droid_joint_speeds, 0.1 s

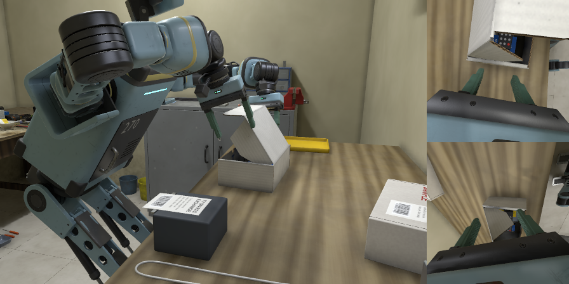R joints 149 50 -98 128 -86 74 -12, 457 -154 179, 32 20 -93, -94 0 -33, 80. L joints 124 50 -85 111 100 -72 -44, 506 155 111, 8 -40 -91, -96 21 -17, 60. Torso joints 312. Base. Camera 617 -1002 353, -24 94 -24, 97 25 0

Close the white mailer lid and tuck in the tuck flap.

[0.19, -0.50, 0.54, -0.64, 0.58, 0.88, 0.18, 0.18, -0.03, -0.36, -0.02, -0.55, 0.38, -0.21, 0.07, 0.45, -0.019, 0.000, 0.000, 0.00]
